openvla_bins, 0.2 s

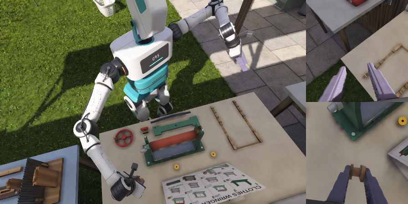R -74 425 803, 19 36 92, 84 42 -34, 30. L 546 -216 881, 65 57 50, -32 81 -49, 49. Base. Camera 1017, -9 -54 -84

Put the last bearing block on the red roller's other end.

127 119 115 128 138 155 40 128 128 128 128 128 128 98 128 128 128
